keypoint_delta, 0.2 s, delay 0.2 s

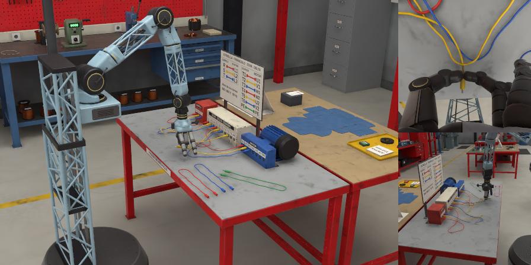R -90 1175 2670, 2 100 -3, 38 -3 -92, 0, tips 0 -15 157, 30 112 167, 0 7 159, -30 111 168. Camera 1222, 0 38 93, 100 0 0

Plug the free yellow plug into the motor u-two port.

R504494493497501503502501496t500505498i500494504m500491496r500495503
